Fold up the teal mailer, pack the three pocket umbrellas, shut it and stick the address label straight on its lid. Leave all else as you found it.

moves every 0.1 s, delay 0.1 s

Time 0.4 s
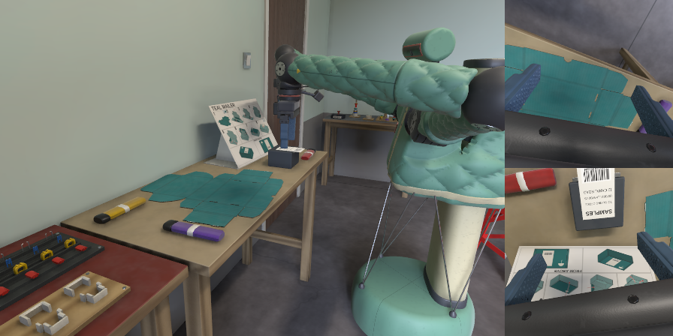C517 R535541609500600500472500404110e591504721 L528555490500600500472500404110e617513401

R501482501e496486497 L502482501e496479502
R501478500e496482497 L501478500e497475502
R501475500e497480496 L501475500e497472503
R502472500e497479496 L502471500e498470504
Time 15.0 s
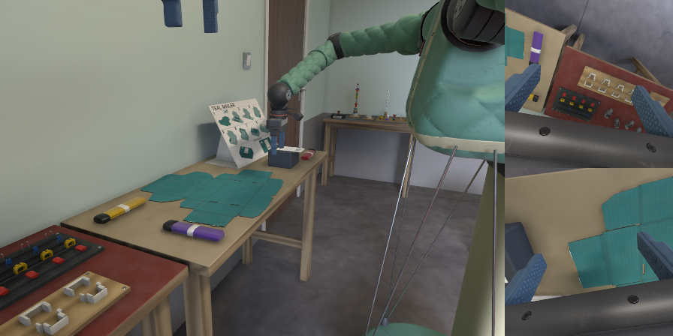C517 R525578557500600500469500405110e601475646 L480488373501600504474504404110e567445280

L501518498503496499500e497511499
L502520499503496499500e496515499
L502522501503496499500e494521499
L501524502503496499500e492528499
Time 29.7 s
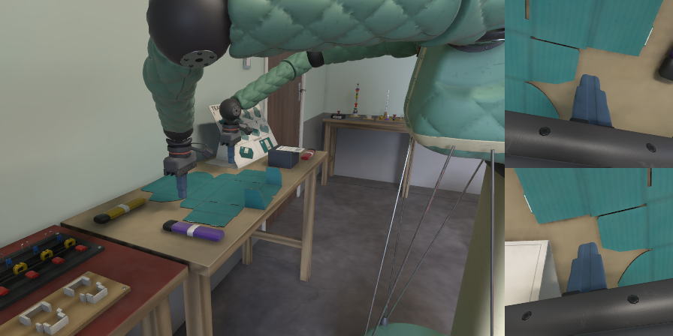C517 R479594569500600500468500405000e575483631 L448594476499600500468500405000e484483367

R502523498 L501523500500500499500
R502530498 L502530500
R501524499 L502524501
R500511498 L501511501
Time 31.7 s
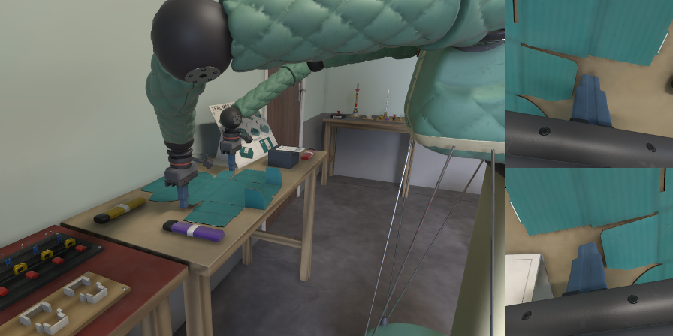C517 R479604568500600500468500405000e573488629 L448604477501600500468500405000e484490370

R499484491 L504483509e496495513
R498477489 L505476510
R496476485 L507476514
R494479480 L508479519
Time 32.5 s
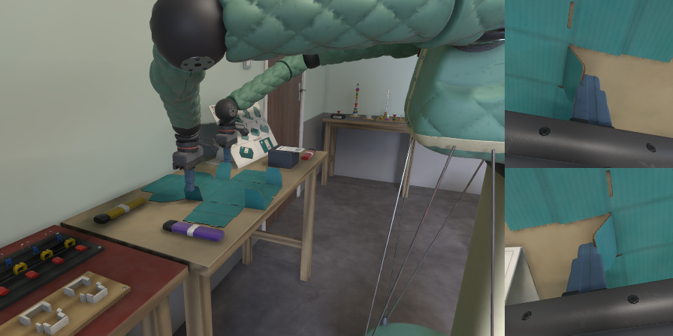C517 R475593556500600500468500405000e567484626 L452593489500600500468500405000e481485377

R493504474 L510504523e496508529
R493509475 L510509524
R494514477 L509514522
R495518482 L507518517
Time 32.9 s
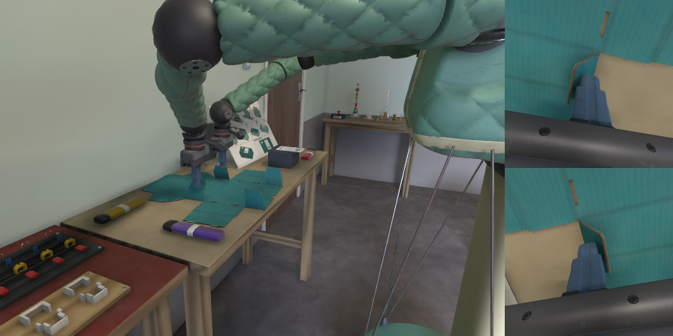C517 R471595546500600500468500405000e560486619 L455595499500600500468500405000e480486386

R497520488e487517484 L505520511
R499515493e491514488 L503515506
R500507497e494509492 L502507502
R502493501e497501497 L501493498
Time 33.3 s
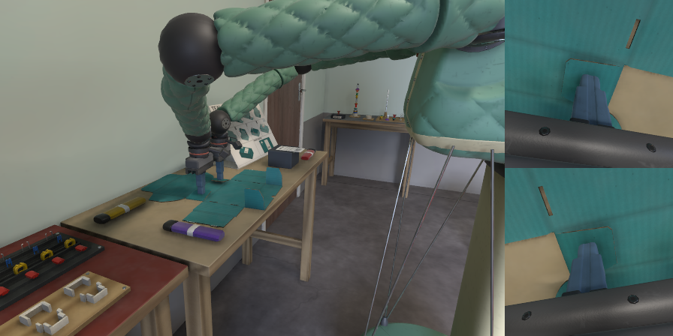C517 R470603541500600500468500405000e556490615 L457603505501600500468500405000e480492393

R503480505 L500481495
R504471510 L497471490
R506471514 L496470485e500487488
R511471519 L496471477e501486482
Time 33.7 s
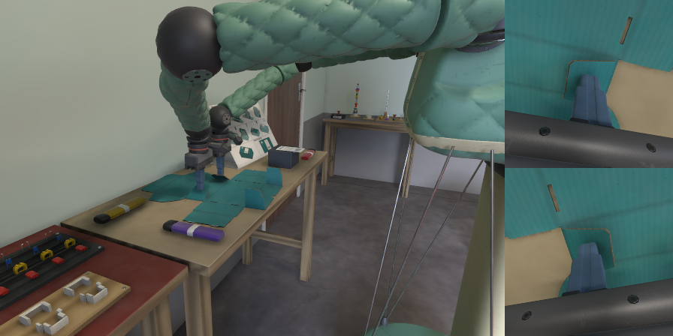C517 R470597543500600500468500405000e558487617 L457597503500600500468500405000e480488389

R518469525 L498469470e502483476
R526473530 L502474460
R533485532e530492524 L507484454
R538497533e532498523 L510497450
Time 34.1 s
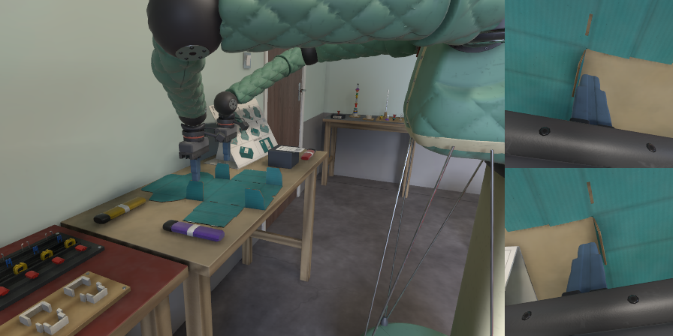C517 R477585553500600500468500405000e568480627 L456585491500600501468501405000e481480376

R540504533e535502523 L511504449
R541508533e535505521 L512508448
R540510532e534503519 L512510450
R539514531 L511514451
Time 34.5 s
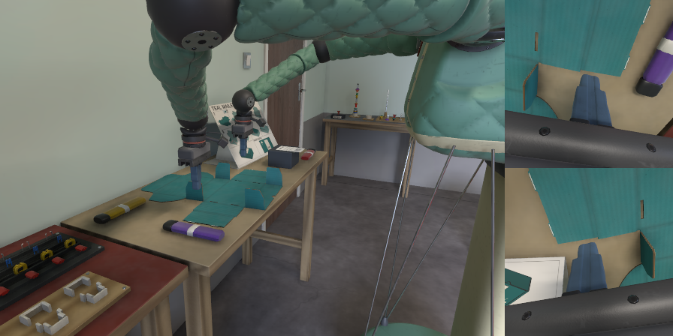C517 R493586567500600500468500405000e585478638 L460586469500600501468501405000e487478356

R538520532 L510520451
R529518524 L508518463
R515509512 L505509482
R503501502 L501501496
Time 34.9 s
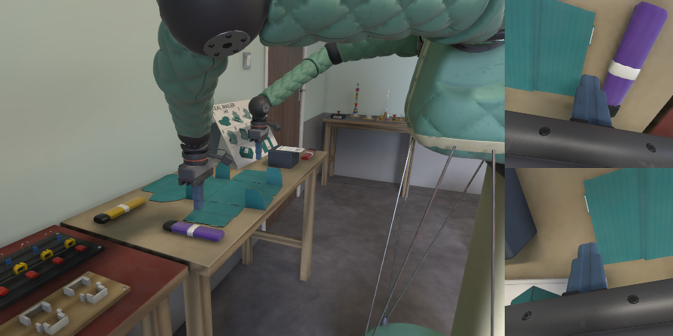C517 R508593579500600500468500405000e600481645 L464593451500600501468501405000e494481341

hold
hold
R502516499 L503516501e494508513
R503531499500501500500 L504531503499501501500e492517519
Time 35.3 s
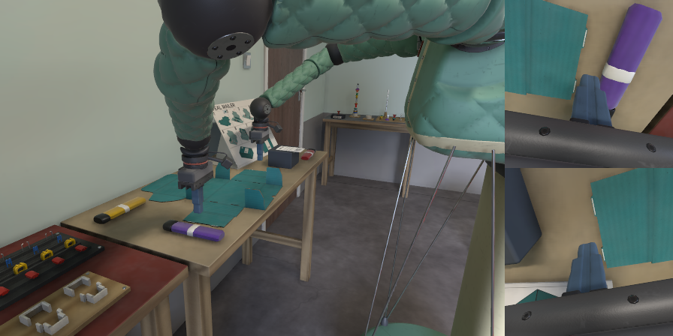C517 R508594580500600500468500405000e600482645 L464594450500600500468500405000e494482341

R502531498 L503532503e492519520
R499517498 L500518502500500500500e495512513
R500507498 L501507501
R501501497 L502501501
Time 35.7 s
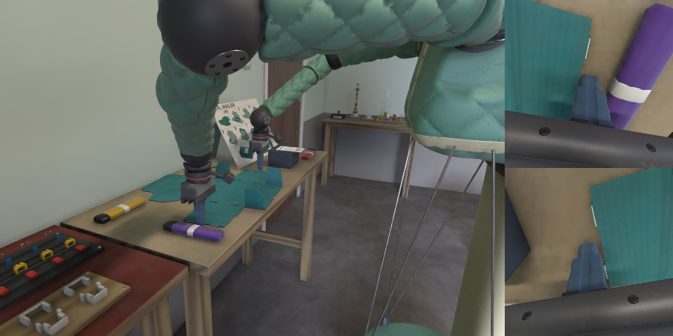C517 R509605580500600500467500405000e598486644 L465605451500600499467499406000e493486345

R500500494 L503501504
R499500492 L504500506
R499498494 L503499506
R499495496 L502495504
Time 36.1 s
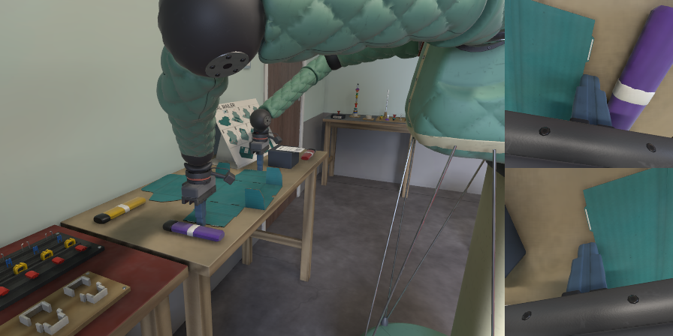C517 R509605578500600500467501406000e597486643 L465605452500600499468499405000e492487346

R499488495 L503488505
R499480492e494493498 L504481506
R498475489e493490498 L505476510
R497475486 L506476513
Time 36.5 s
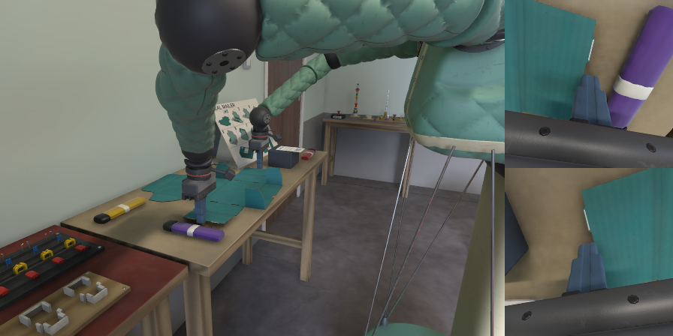C517 R508602578501600501467501406000e597484644 L465602453500600498468498405000e492485345

R495478482 L507478516
R495483484 L507483515
R501495502 L500495498e499498502
R508508520 L494508480
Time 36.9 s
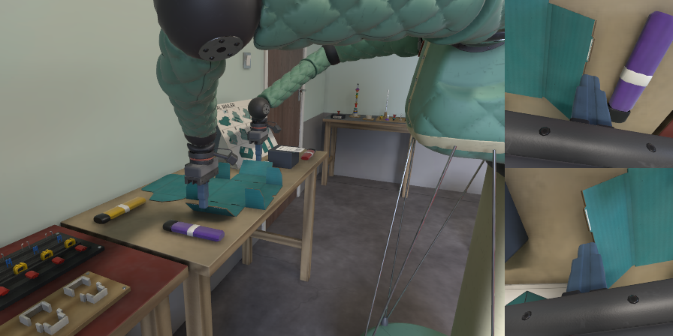C517 R507593573501600501467501406000e595481643 L467593457500600498468498405000e491482347

R509525521e507512502 L494525478
R505535509e493519495 L499535490
R500526496e485515492 L502526502
R497508491 L503508508
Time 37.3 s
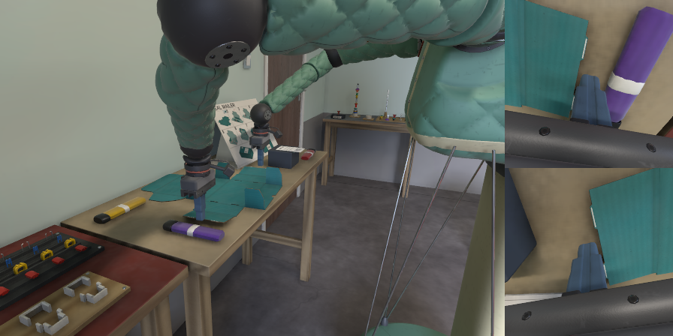C517 R509602580500600500467500405000e599484644 L465602451500600500468500405000e493485344

R497486490 L504486509
R498472489 L505472509
R497464484 L507464514e495488508
R495463481 L508463518e493486512
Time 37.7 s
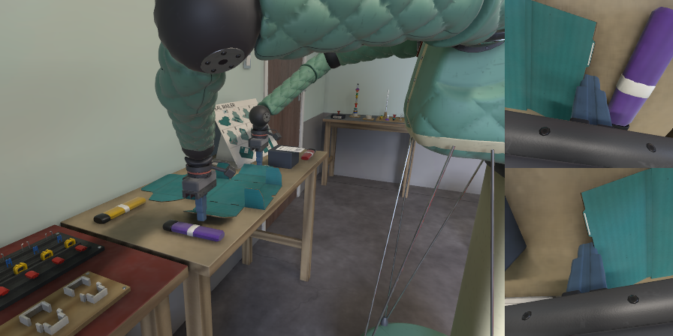C517 R508600577500600500467500405000e597483644 L466600454500600499468499405000e492484345

R492463477 L509464522e492487515
R491465472 L510465527e490488521
R489467466 L512467533
R487471461e468490484 L514471538
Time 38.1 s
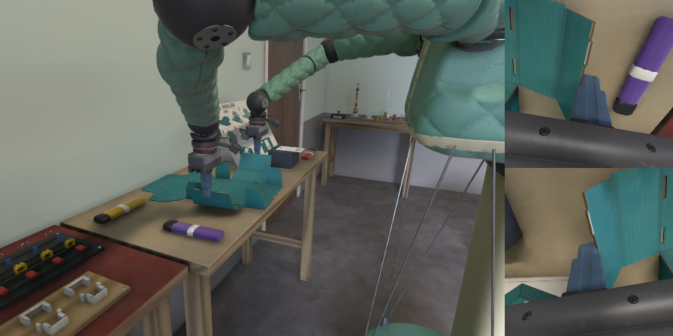C517 R505585567500600500467500405000e593478642 L469585463500600499468500405000e490478350

R487478458e463492480 L515478541
R486486456 L516486543
R486496455 L517495544
R485502456 L517503543e487507547
